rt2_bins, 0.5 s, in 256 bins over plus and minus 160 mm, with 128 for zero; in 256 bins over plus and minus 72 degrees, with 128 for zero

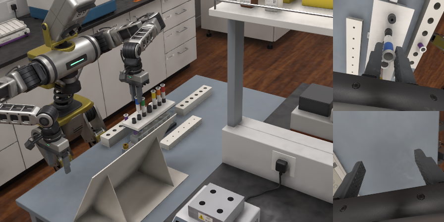R 380 -380 121, 0 0 -100, -100 0 0, 80. L 426 14 221, 0 0 -100, -100 0 0, 19. Base. Camera 1506 -1112 1071, -55 66 -51, 79 60 -7

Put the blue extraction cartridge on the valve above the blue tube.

0 128 128 128 128 128 128 68 127 128 124 128 128 128 233 128 128 128
